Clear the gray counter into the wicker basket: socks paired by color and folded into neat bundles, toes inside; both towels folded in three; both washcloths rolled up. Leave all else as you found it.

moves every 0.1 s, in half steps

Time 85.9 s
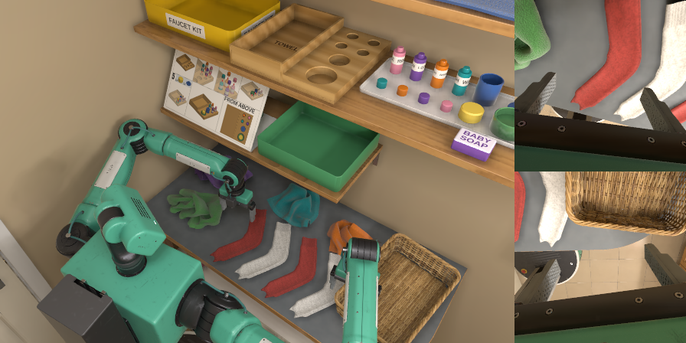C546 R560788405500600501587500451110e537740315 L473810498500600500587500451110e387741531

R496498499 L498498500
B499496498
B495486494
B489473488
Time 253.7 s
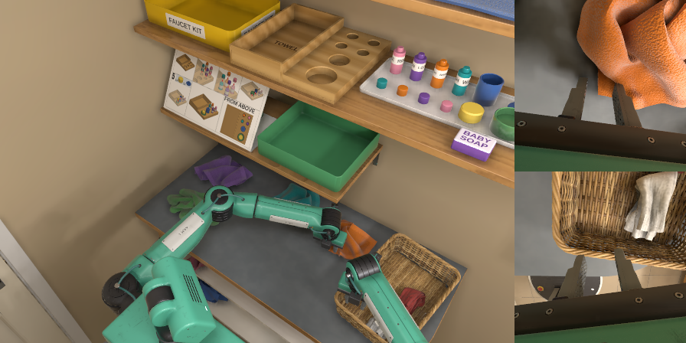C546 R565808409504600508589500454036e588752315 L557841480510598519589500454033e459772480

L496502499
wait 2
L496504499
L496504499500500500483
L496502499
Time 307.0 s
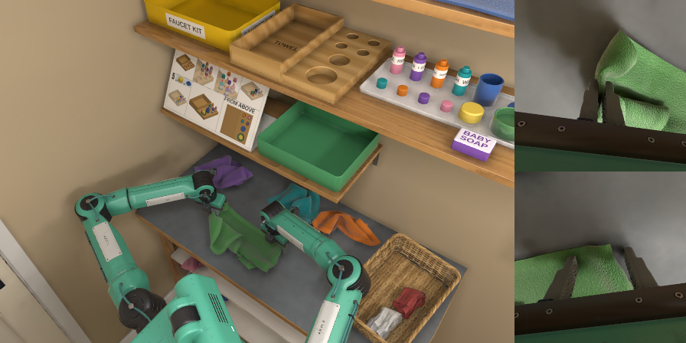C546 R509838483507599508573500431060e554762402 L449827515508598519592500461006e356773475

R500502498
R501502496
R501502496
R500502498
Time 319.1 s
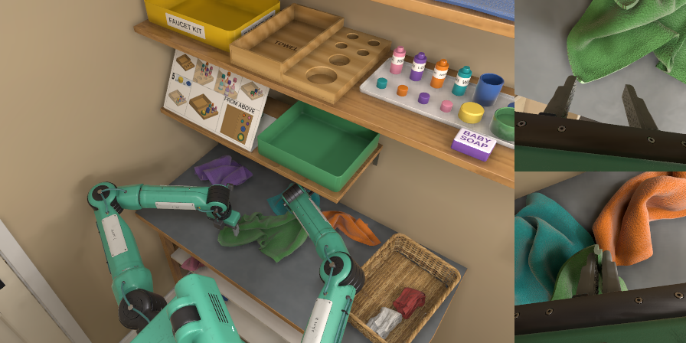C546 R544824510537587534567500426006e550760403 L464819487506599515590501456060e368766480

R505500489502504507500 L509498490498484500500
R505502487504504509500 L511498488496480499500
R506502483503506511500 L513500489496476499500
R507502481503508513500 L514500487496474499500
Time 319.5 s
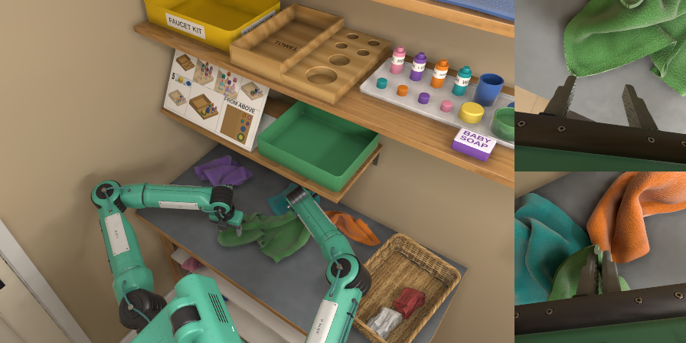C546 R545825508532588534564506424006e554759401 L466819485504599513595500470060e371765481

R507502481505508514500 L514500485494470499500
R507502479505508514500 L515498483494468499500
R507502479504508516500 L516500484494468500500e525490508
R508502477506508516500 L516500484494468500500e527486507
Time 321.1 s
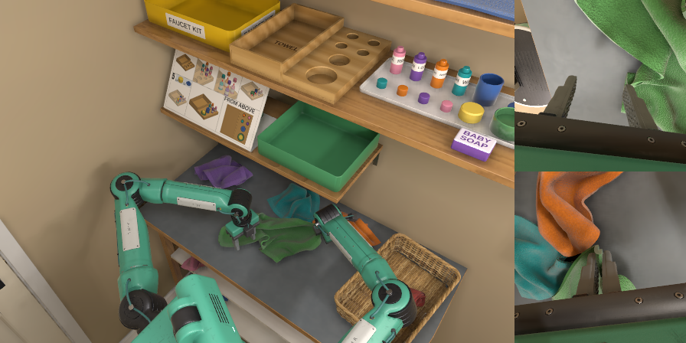C546 R552828490504592539534535413006e580761382 L479821474502600499577499564060e386760486

R507500471491510510500 L517500490497466495500
R507500471491510510500 L516500492499468496500
R507500471491510510500 L518500492499468496500
R510500469491510510500 L519502490497468495500
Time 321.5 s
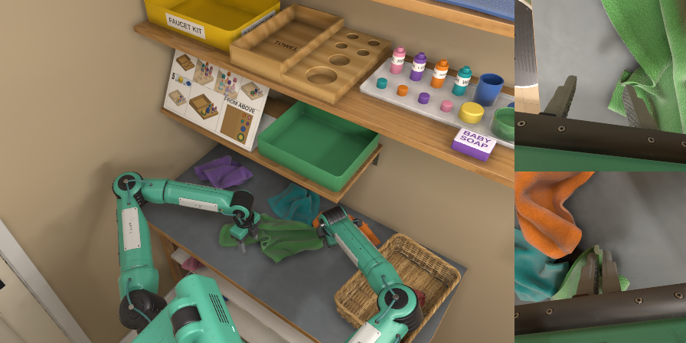C546 R553829484499594533525532409006e583761379 L483822473506600499558498581060e388760486

R510500469491510510500 L518502492497466495500
R508500469493510511500 L518502494499468496500
R508500469493512511500 L518502494499468496500e514492501
R508500469491512510500 L518502494499468496500
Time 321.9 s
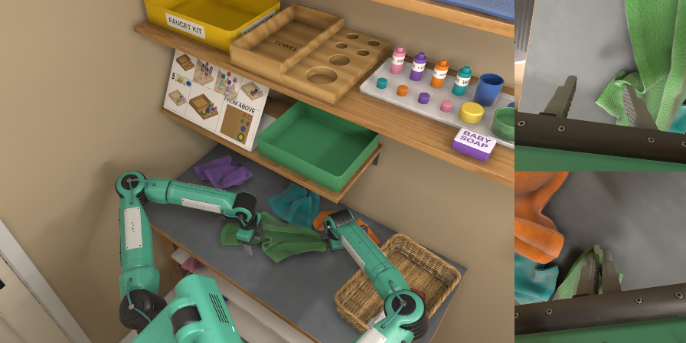C546 R555829478494596528515528405006e587762375 L487823472510600499536498593060e390760486

R506500468491510510500 L518500494499468496500
R506498468491510510500 L517502496497468495500
R508498469491510510500 L519502497497466495500
R508498469491510510500e510500486 L517500498499468496500
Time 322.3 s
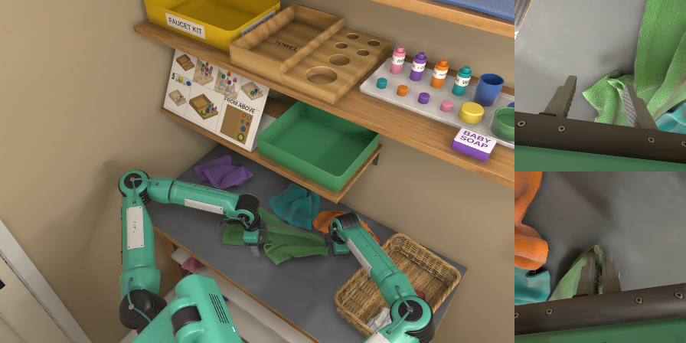C546 R557829472488597522506523403006e590763371 L491824471513599500511498599060e392759487

R508500469493510511500 L517500498499470496500
R505498470494510509500 L515502498499472496500
R505498472494508509500 L513502497499476496500
R503498478494506507500 L511500497499478498500
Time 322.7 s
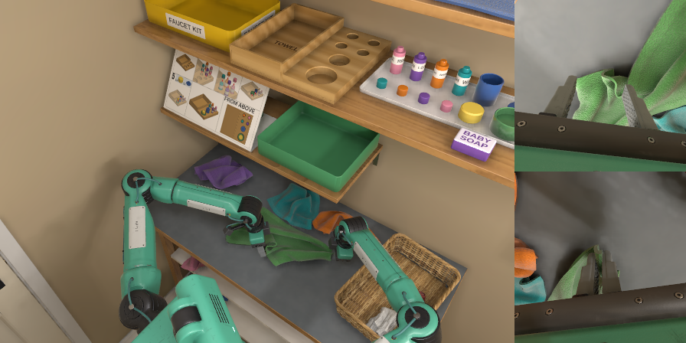C546 R558830466482597518498518402006e592763367 L495824471516599502490499599060e395759487

R503498480495506505500 L511500499499482498500
R502498482495506505500 L508500500499484498500
Le506494500
L500498498
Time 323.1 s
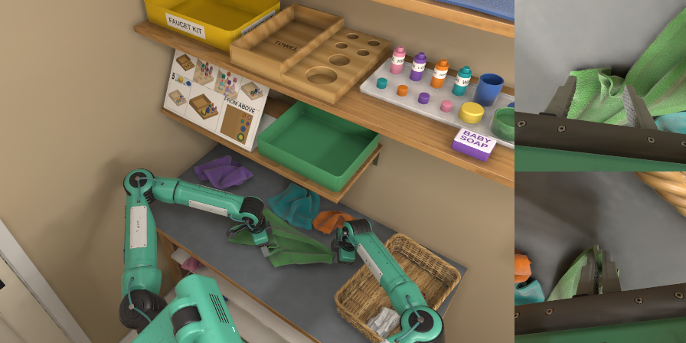C546 R559830463480597516494515401006e594763365 L496825471517599503479501598060e396758487

hold
hold
hold
hold
L515510489501500502497
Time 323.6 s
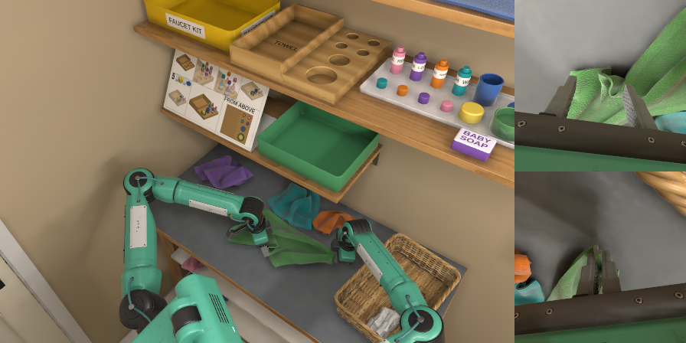C546 R559830463480597516494515401006e594763365 L497825471517599503479500598058e396758487

L529524483501502504496
L535528482499502506500
L535526484499502506500
L533526482500504506500
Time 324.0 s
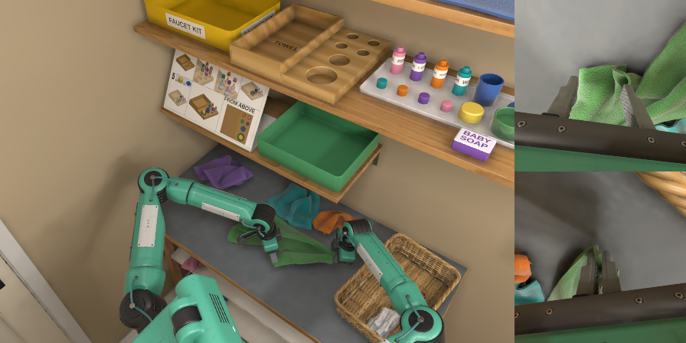C546 R559830463480597515494515401006e594763365 L503831468513599502480500598056e407759488

L531524483
L519514488500502502497
L505504495500500502497
hold
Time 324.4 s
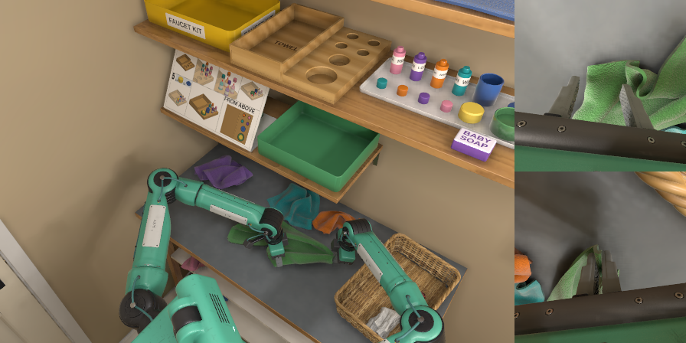C546 R559830463480597516494515401006e594763365 L508834466510599502482500598053e414760489

hold
hold
hold
L497502495500500500497
L494508490
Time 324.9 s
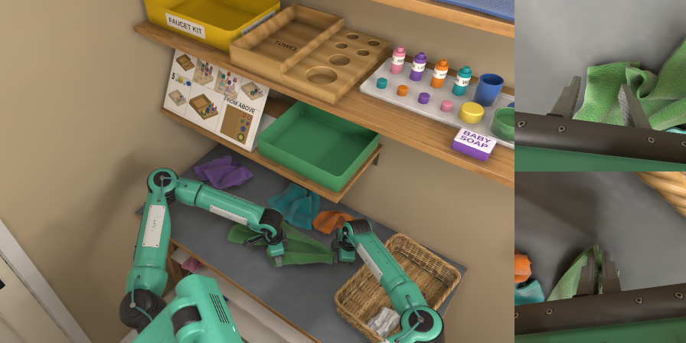C546 R559830463480597516494515401006e594763365 L507835466510599502482500598050e414760489

L496510493
L499512496
L499514498
L499514498
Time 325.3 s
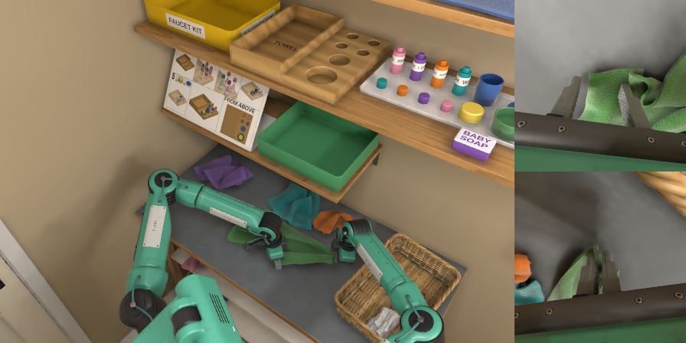C546 R559830463480597516494515401006e594763365 L507838465510599502482500598050e414761489

L500514500
L500512498
L500506498
hold
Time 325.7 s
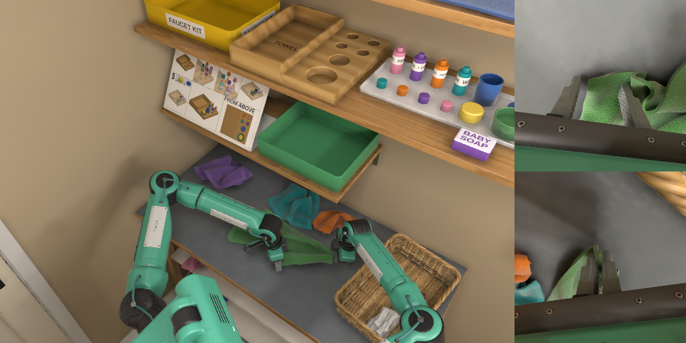C546 R559830463480597516494515401006e594763365 L507840465510599502482500598050e415763489

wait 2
L499500498
L499502498
L498504500
L498504500
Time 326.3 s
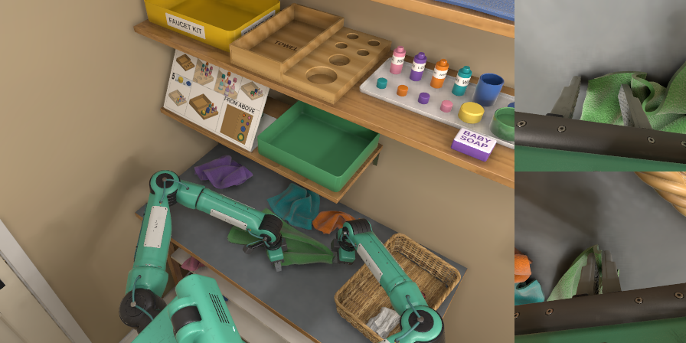C546 R559830463480597516494515401006e594763365 L507841465510599502482500598050e415763489

hold
L499502498
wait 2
L499502498
L499504498500500500475
hold
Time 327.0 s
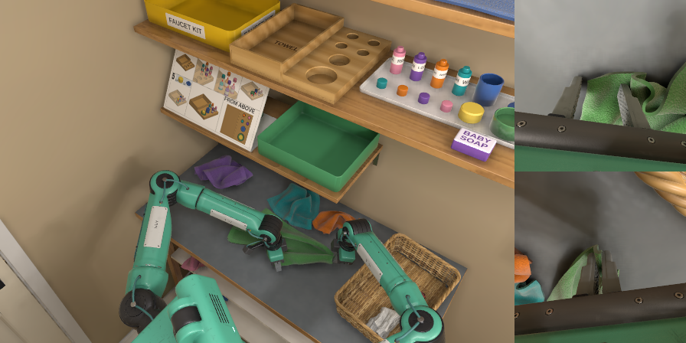C546 R559830463480597516494515401006e594763365 L507841465510599503482499598048e415763489

L499502496
hold
L499502496498500500490
L499502496498500500490
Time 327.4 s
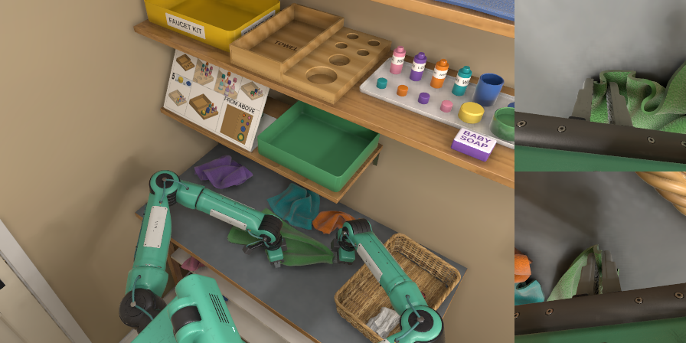C546 R559830463480597516494515401006e594763365 L507841465511599503481499598018e414763489

L501504496498500500491
R500498498 L500502498500500500491
L501502496500500500495
hold
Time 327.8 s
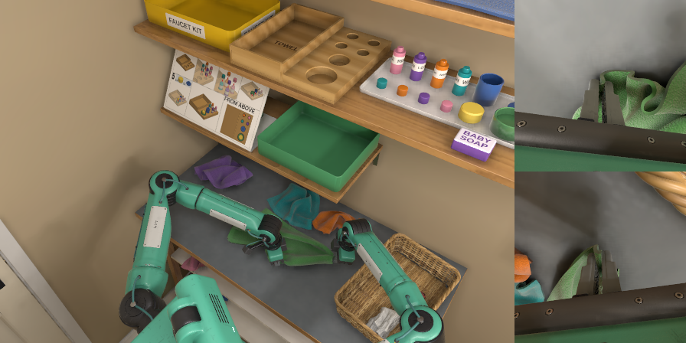C546 R559830463480597516494515401006e594763365 L507841465511599503481499598006e414763489

hold
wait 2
R494492490500502500500 L493490496500508498500
R487486484500506500500 L487476495500514498500
R483480479498508501500 L481464493503518497500
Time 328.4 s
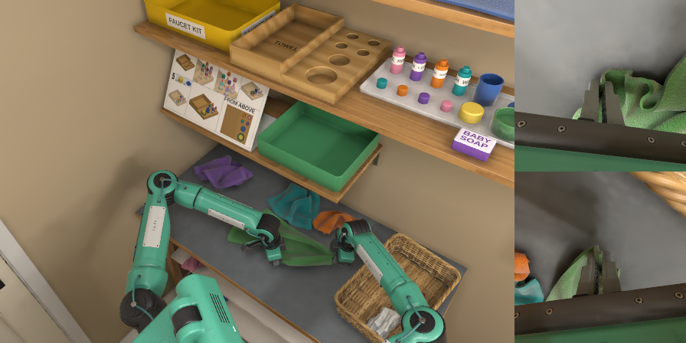C546 R558828461480597516492515401006e594762364 L506839465512599503486499599006e412763489

R479476476496508501500 L477458492503522495500
R476472471496510501500 L473452493504526493500
R475468469496512501500 L472446495506530493500
R471464468496514501500 L473442493506532493500
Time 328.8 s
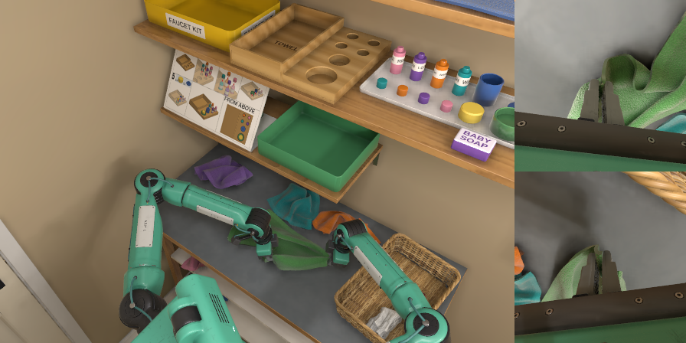C546 R553823456481597515485512402006e595757361 L500829464517598503506496600005e403760488

R471460466496514501500 L475440492506532493500e459480490
R471458466498514500500 L475440492508528494500
R471456466502514499500e498462477 L477444492507522496500
R471452466505514497500 L479446493507518496500
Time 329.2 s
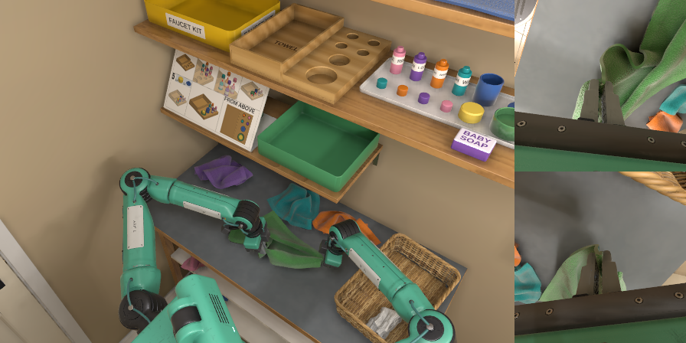C546 R546814449483597516474511404006e594749356 L495816463523597504526490596006e393756486

R471450466507514498500 L479446493509516496500
R471448466509514498500 L481446493509516496500
R471446466509514498500 L483448494509516498500
R473444468507516498500 L483448494509514498500
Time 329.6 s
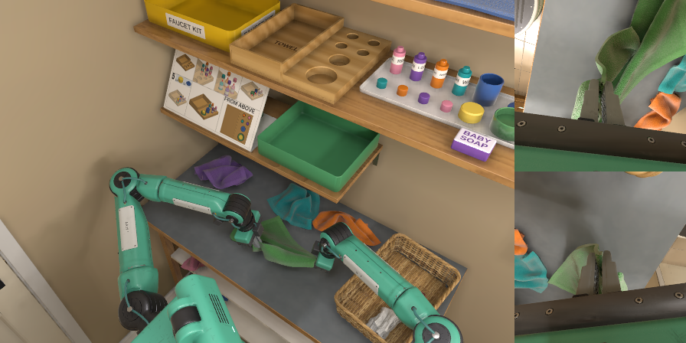C546 R540803442487596524464518408006e594741348 L491804462526596507537483591006e387753484

R473442468507516496500e487456470 L483448494509514496500
R473442468509514496500e485456469 L483446494509516496500
R474442471509514496500e486460472 L484446492509514498500
R476442473509512498500e485464476 L486444490507512496500
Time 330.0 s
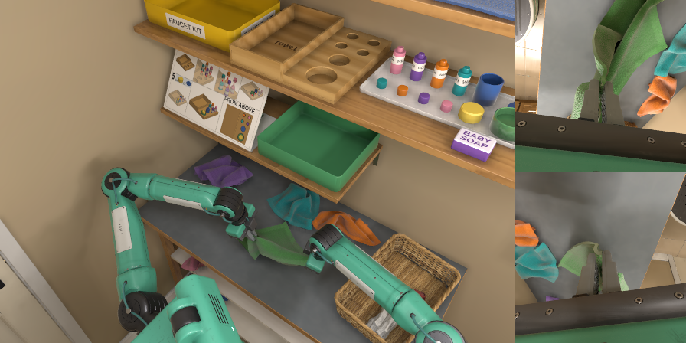C546 R535792436492595530456524413006e591731342 L488794461529595510545477586006e383750482

R478442474507510496500 L488444491507510496500
R478440474507510496500 L486442490507508496500
R477438476507508496500 L486438490509508496500e484480488
R477438476507508496500 L486438490507508496500e485478486
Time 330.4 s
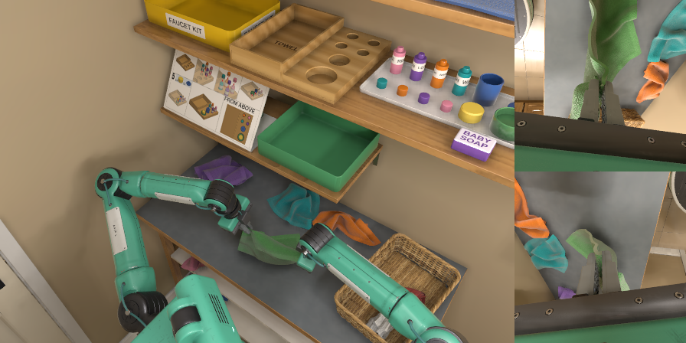C546 R530779430497593536450530419006e587724336 L485782459533593513550471581006e379747479

R477438478507508496500 L486438490507508496500
R479436478508506494500 L486438488508508494500
R480438481508506494500 L486438488508506494500
R482436481507508496500e475470477 L486436488507506496500
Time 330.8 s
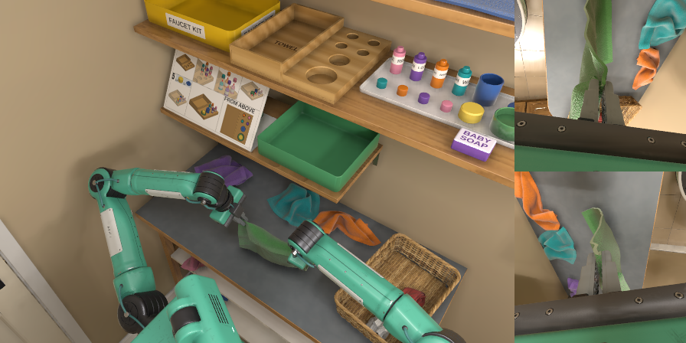C546 R525766426503591541448537423006e582717331 L482768457538591516553464577006e376743476

R484436480507508496500e475470477 L487434486507506496500
R484434480508506494500e479474478 L487436484507506496500
R486434482508504494500e480476481 L489436485509504496500
R490438483507502496500e482480481 L489438485507502496500
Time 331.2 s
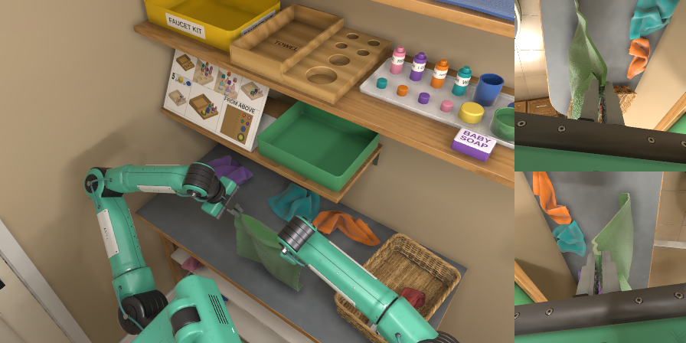C546 R521752422509588546445543428006e577710326 L479754455541589520555458572006e375739474

R491440485507500496500e484484482 L489440487508502494500
R493446486507500496500e487486486 L491446487
R493452488505500495500e488488489 L491452487505500495500
R496458491505500497500 L492460490
